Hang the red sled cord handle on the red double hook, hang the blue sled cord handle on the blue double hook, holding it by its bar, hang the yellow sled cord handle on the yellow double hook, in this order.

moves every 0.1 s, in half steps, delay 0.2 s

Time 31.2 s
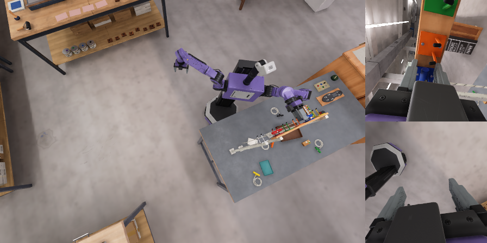C574 R499799450500600500401500515094e571772417 L702744319540505408498600504036e749787385

hold
hold
hold
hold
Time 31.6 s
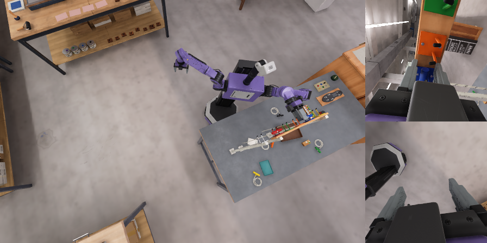C574 R499799450500600500401500515094e571772417 L702744319540505408498600504036e749787385

hold
hold
hold
hold
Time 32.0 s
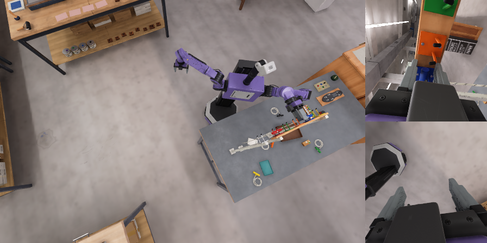C574 R499799450500600500401500515094e571772417 L702744319540505408498600504036e749787385

hold
hold
hold
hold
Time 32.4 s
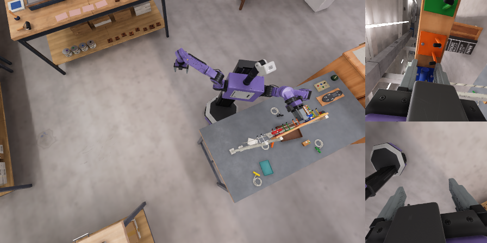C574 R499799450500600500401500515094e571772417 L702744319540505408498600504036e749787385

hold
hold
hold
hold
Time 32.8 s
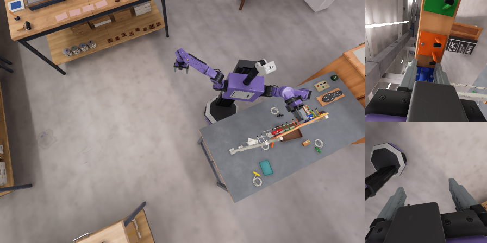C574 R499799450500600500401500515094e571772417 L702744319540505408498600504036e749787385

hold
hold
hold
hold
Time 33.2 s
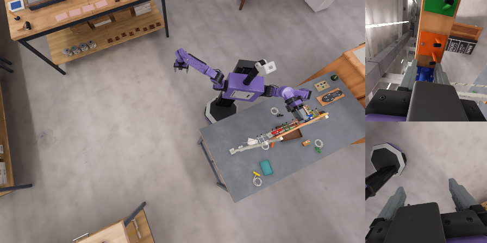C574 R499799450500600500401500515094e571772417 L702744319540505408498600504036e749787385

hold
hold
hold
hold
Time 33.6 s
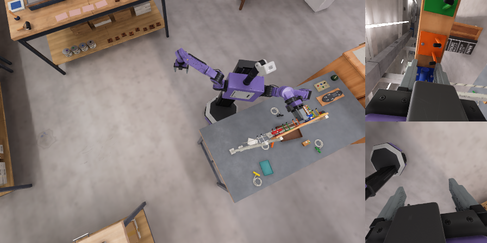C574 R499799450500600500401500515094e571772417 L702744319540505408498600504036e749787385

hold
hold
hold
hold
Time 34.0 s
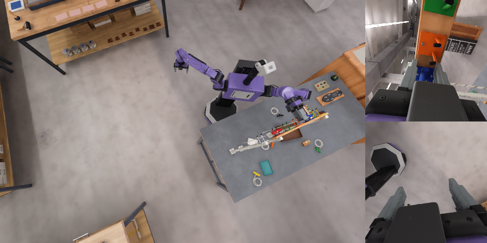C574 R499799450500600500401500515094e571772417 L702744319540505408498600504036e749787385

hold
hold
hold
hold
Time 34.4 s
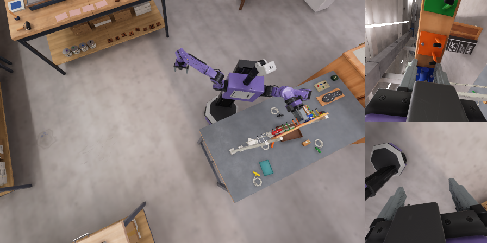C574 R499799450500600500401500515094e571772417 L702744319540505408498600504036e749787385

hold
L495500513
L488498528
L479496550
L472496564
L473496562e488478528
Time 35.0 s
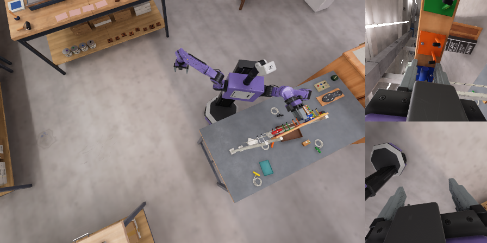C574 R499799450500600500401500515094e571772417 L701745320540505408498600504036e749786386

L476498551e489482521
L486498531
hold
hold
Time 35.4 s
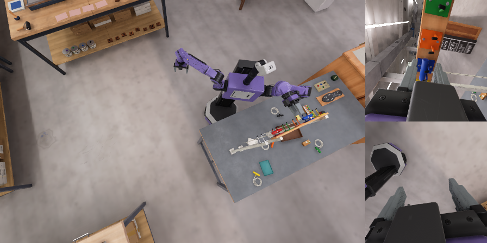C574 R499799450500600500401500515094e571772417 L697744330540504408498600504036e748783390

hold
hold
B500500499
B500500494
B499500488
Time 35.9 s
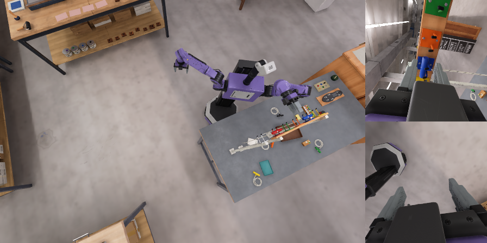C574 R499799450500600500401500515094e571772418 L697744332540505408498600504036e747782391

B499500480
B499500474
L497500501 B499500467
R499500502 B498500461
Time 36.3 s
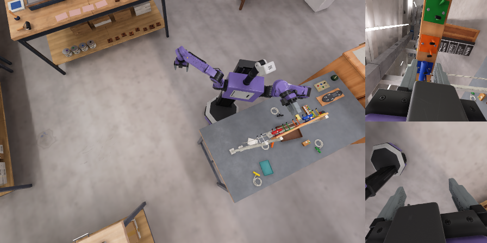C574 R500799456500600500402500519094e571772420 L692744330536505407498600504036e746782389

B498500455
R500500504 B498500449
B498500444
B497500438
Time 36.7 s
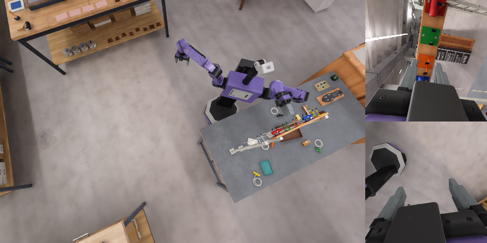C574 R502799475500600500405500530094e568772430 L679744327526505403499600505036e739782380

B497500434
L500498502 B497500429
R502500502 B497500425
B496500421
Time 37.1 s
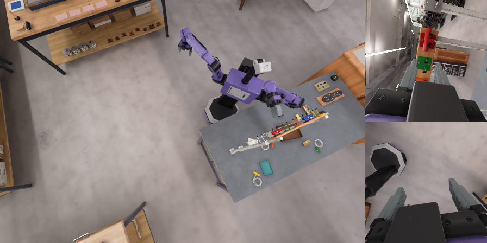C574 R510799502500600500411500547094e567772446 L657744326508505400500600505036e727782367

B496500418
L500500502 B496500415
B497500412
B496500411
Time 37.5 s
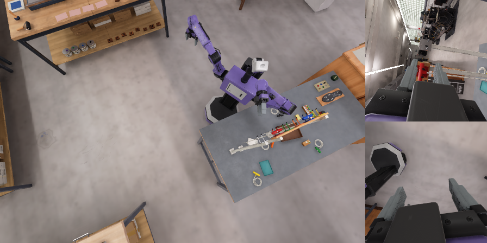C574 R526799535500600500424500565094e570772466 L631744329486505401501600505036e708782355

B496500410
L500500500 B496500409
B496500408
B496500408
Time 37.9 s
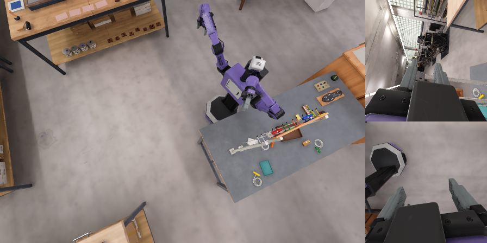C574 R553799565500600500443500582094e577772488 L602744340461505408502600504036e684782346

B496500409
B496500410
B496500412
B496500414
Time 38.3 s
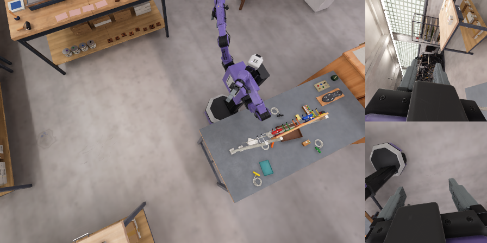C574 R587799588500600500466500594094e591772507 L577744358439505421503600504036e658782343

B496500417
B496500420
B497500423
B497500428
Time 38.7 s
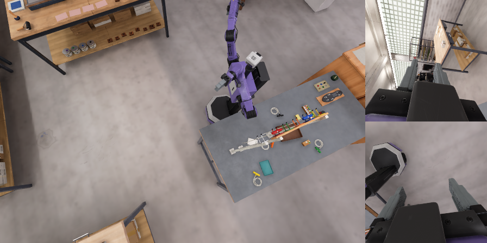C574 R623799602500600500489500599094e608772522 L559744380422505438504600503036e633782346

B497500433
B497500438
L502500497 B497500442
B497500448
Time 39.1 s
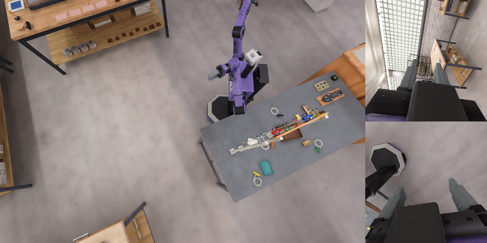C574 R655799606500600500509500600094e625772531 L548744402411505454504600502036e613782354

B498500454
R498498499 B498500461
B498500467
B498500473
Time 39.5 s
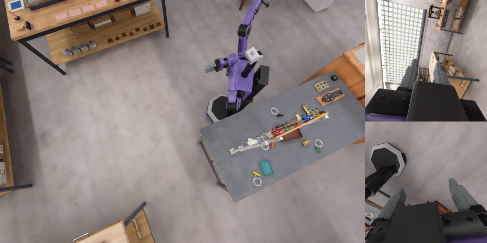C574 R678799605500600500523500597094e638772535 L543744418405505468504600501036e600782362

R498500499 B499500479
L501500498 B500500487
L499500497 B500500494
B501500500
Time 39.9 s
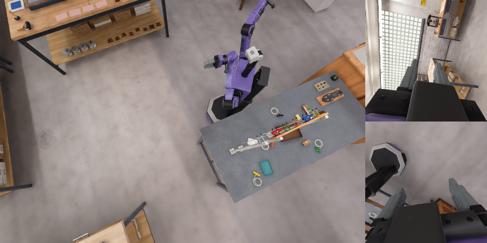C574 R690799603500600500530500595094e646772536 L542744426403505475504600501036e593782367

B504500504
B508500507
R497500501 B511500511
B515500515
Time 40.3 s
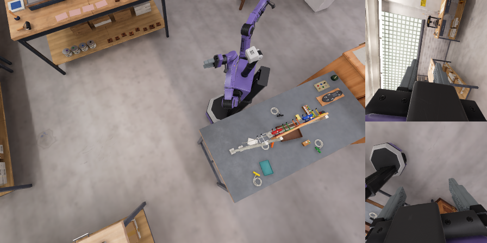C574 R689799603500600500531500595094e646772537 L541744427403505475504600501036e592782367

B519500519
B523500522
R496500501 B526501526
L499500497 B530501529
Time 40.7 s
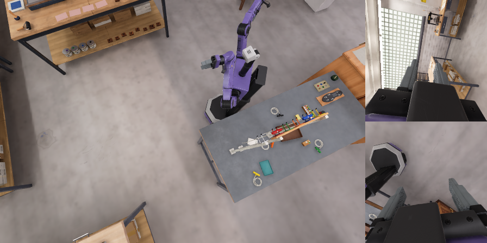C574 R677799606500600500527500596094e637772538 L536744424404505471504600501036e590782367

B534501532
B538501533
B541501537
B544502540
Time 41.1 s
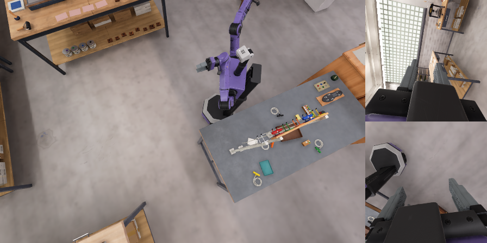C574 R652799610500600500519500598094e619772539 L527744417407505463504600502036e585782364

B547502544
B550502546
R497498498 B553502547
B556503551
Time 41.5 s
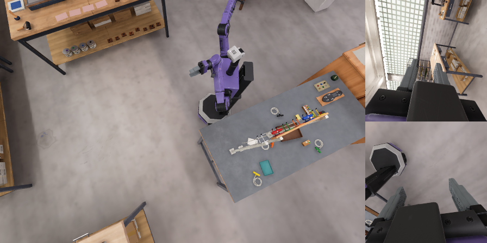C574 R616799613500600500507500600094e593772538 L514744406412505453504600502036e578782361

B559503554
B561503555
L498502496 B564504556
B566504560
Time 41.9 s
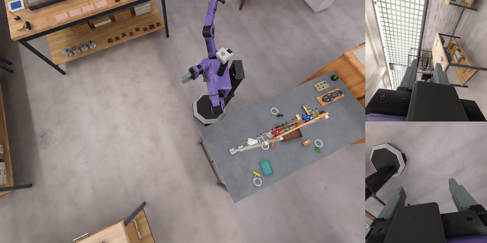C574 R570799610500600500493500600094e559772533 L499744391420505441504600503036e570782356

B568504561
B570504561
B572505564
B574505566
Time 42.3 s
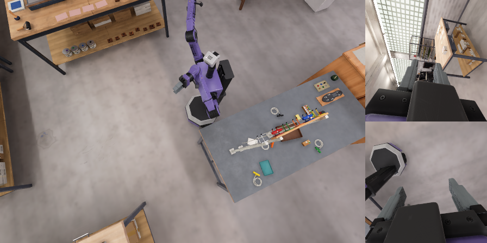C574 R518799598500600500476500597094e521772521 L485744370431505428503600503036e561782348

B576505566
B577505567
B578505569
B579506570
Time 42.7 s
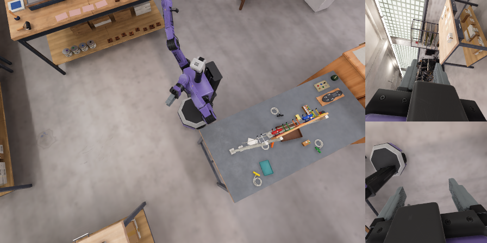C574 R463799575500600500458500591094e481772500 L474744345446505416503600504036e553782337

B580506571
B581506571
B581506570
R501498498 B581506571
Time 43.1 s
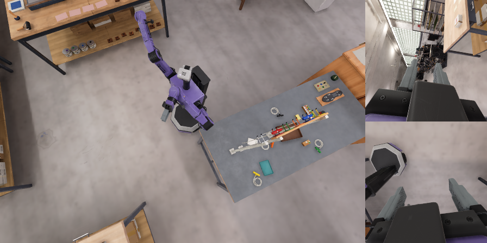C574 R410799539500600500440500580094e443772469 L468744316464505407502600504036e547782325

B581506572
B582506571
B582506572
B581506572
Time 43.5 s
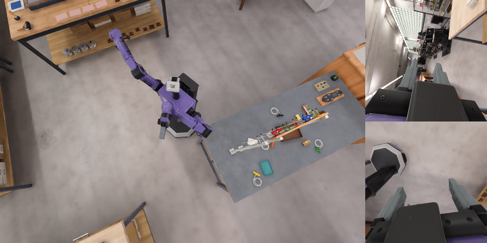C574 R365799492500600500425500566094e412772431 L468744286484505401501600505036e543782310

B580506571
B579506570
B579506568
B578505567
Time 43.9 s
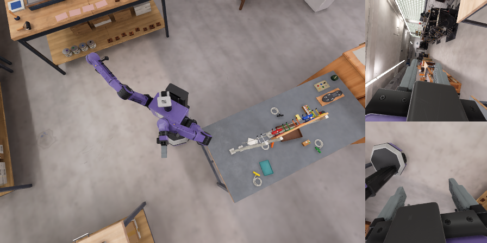C574 R330799436500600500413500549094e389772386 L474744256505505400500600505036e542782296

B576505565
B574505565
B573505564
B572505561
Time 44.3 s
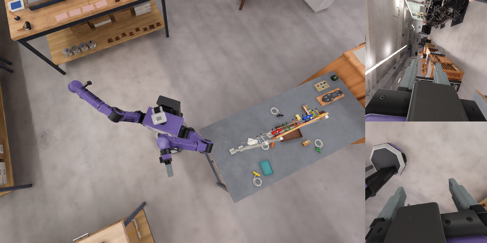C574 R309799377500600500405500531094e376772340 L485744229525505403499600505036e545782282

B570504559
B567504556
B565504555
B563503554
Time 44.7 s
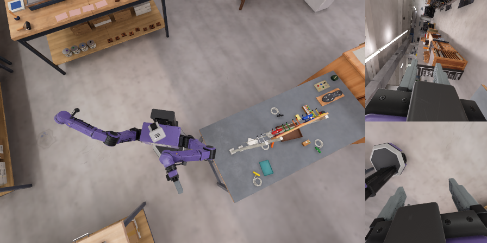C574 R300799320500600500401500513094e373772295 L500744207542505409498600504036e549782270

B560503550
B557503548
R500500503 B555502547
B553502543
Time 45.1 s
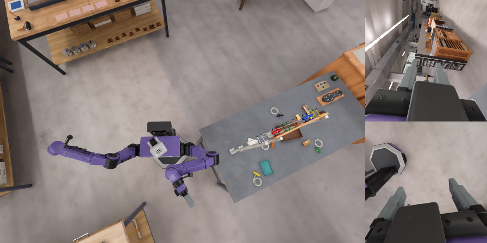C574 R301799270500600500400500497094e377772256 L517744190556505417497600504036e555782260

B549502541
B546502539
B543501535
B540501532
